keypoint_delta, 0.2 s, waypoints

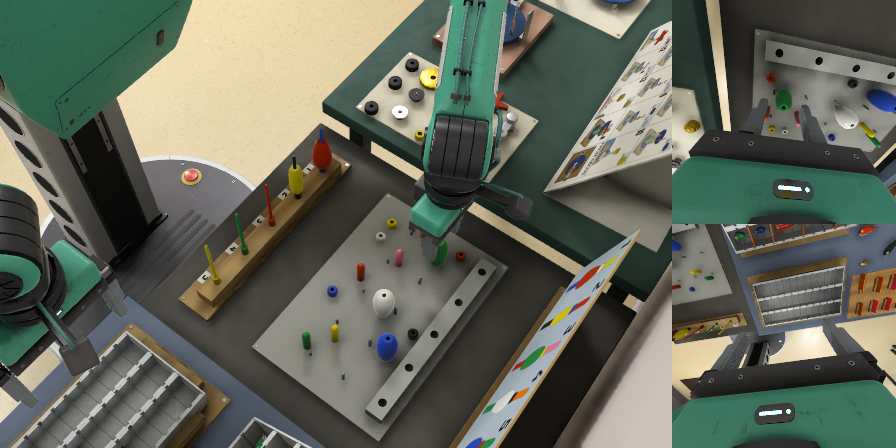R -274 734 311, 0 100 0, -61 0 -79, 110. L 133 968 574, 0 100 0, -61 0 -79, 47. Base. Camera 1797, -1 85 53, 100 2 0

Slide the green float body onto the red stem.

R500500500500500500500500500 L500525500500500500500500500 B500500500
